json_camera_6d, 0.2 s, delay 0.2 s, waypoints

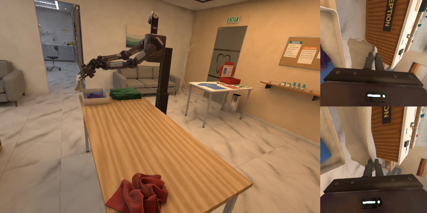R -872 -346 1657, -73 67 -15, -47 -65 -60, 8. L -779 -275 1505, -73 67 -14, -48 -65 -60, 8. Base. Camera 1423, 11 -93 -36
{"right": {"position": [-0.872, -0.346, 1.657], "rotation": [0.497, 0.365, -0.787, -0.472, -0.647, -0.598], "gripper": 0.008}, "left": {"position": [-0.779, -0.275, 1.505], "rotation": [0.494, 0.365, -0.789, -0.476, -0.646, -0.597], "gripper": 0.008}, "base": [0.000, 0.000, 0.000]}

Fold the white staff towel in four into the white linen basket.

{"right": {"position": [-0.876, -0.308, 1.671], "rotation": [0.496, 0.368, -0.787, -0.474, -0.645, -0.600], "gripper": 0.006}, "left": {"position": [-0.783, -0.238, 1.519], "rotation": [0.494, 0.366, -0.789, -0.477, -0.644, -0.597], "gripper": 0.005}, "base": [0.000, 0.000, 0.000]}
